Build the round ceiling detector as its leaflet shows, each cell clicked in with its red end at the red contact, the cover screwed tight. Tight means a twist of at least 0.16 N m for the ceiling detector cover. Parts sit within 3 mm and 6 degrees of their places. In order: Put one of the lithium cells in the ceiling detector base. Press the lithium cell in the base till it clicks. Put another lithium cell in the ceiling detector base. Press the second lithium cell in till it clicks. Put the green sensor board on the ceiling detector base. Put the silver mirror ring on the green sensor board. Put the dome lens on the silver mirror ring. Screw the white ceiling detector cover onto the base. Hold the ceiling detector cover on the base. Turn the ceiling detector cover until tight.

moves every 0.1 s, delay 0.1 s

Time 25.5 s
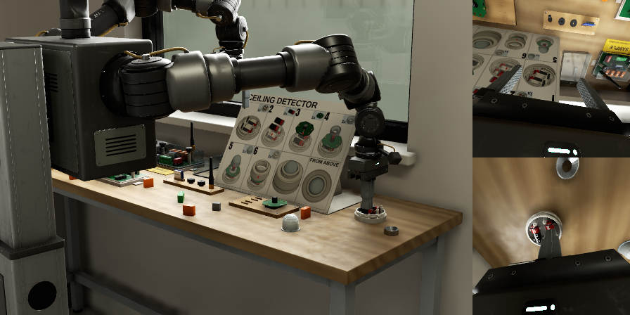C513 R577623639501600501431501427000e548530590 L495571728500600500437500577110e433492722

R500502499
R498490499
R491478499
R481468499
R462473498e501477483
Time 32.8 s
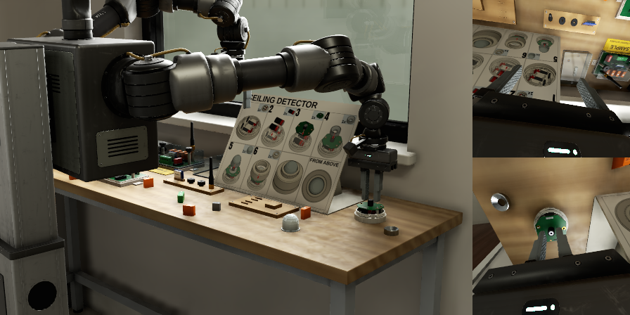C513 R580617642500600500420500561021e547530594 L495572728500600500437500577110e433492722

R509476463500500500533
R513488450
R514502446
R513517451
R509526465
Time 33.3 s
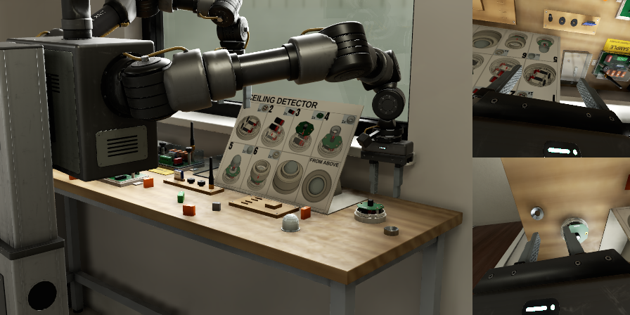C513 R585611622500600500421500561053e550523577 L495572728500600500437500577110e433492722

R505531481
R501525493
hold
R500503500
hold
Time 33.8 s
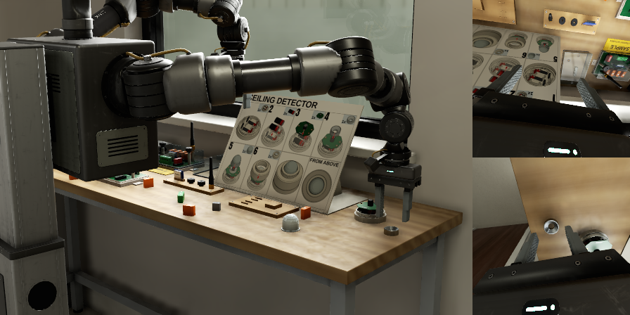C513 R587621614500600500420500561054e552530570 L495572728500600500437500577110e433492722

hold
R499506500
R499513500e500503503
R498518500e500508504
R499516500e501508501
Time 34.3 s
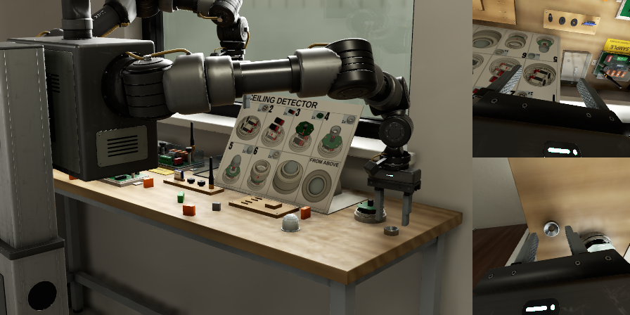C513 R587625614500600500421500561054e552531570 L495572728500600500437500577110e433492722

R499512499
R500508499
hold
hold
hold
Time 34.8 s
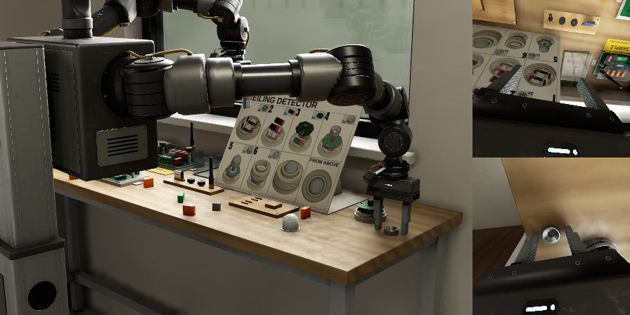C513 R587629614500600500420500561054e552534571 L495572728500600500437500577110e433492722

R500499500500500500474
hold
hold
hold
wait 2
R499493500
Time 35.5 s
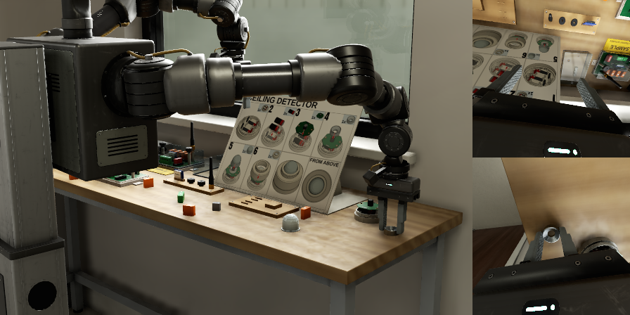C513 R587629614500600500420500561033e552534571 L495572728500600500437500577110e433492722

R499482500
R499467505
R496457514
R493459527
R489470541
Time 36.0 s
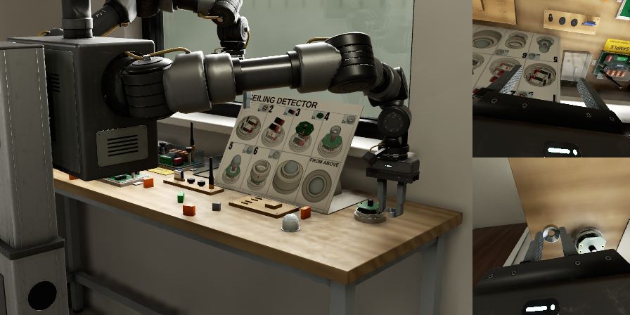C513 R586616617500600500420500561033e551528570 L495572728500600500437500577110e433492722

R487485549e491490544
R486495553
R489503544
R492509530
R496509514
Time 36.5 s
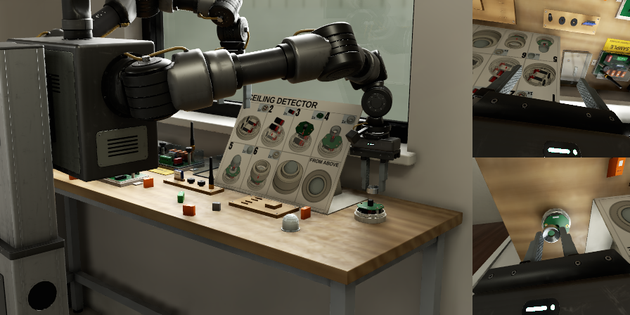C513 R580611640500600499420500561033e547524590 L495572728500600500436500577110e433492722

R499505504
hold
hold
R500500500
hold
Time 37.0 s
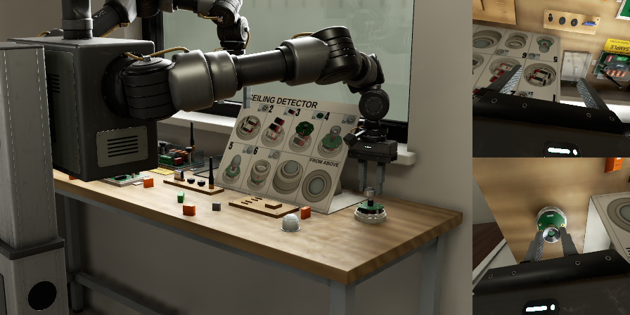C513 R580613642500600500420500561033e546526593 L495572728500600500437500577110e433492722

R500501500
R500505500
R499510500
R499512500
R500510500
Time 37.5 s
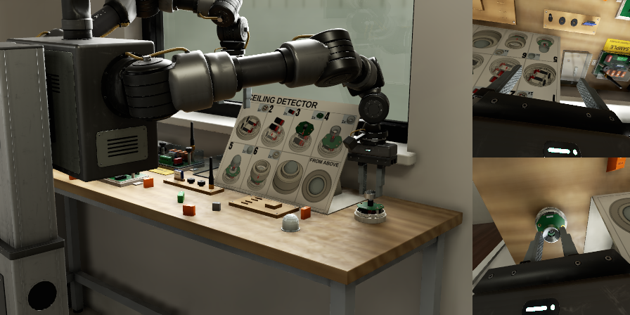C513 R580616642500600500420500561033e546527594 L495572728500600500437500577110e433492722

R500509500
R500509500
R500508500
R500506500
R500504500
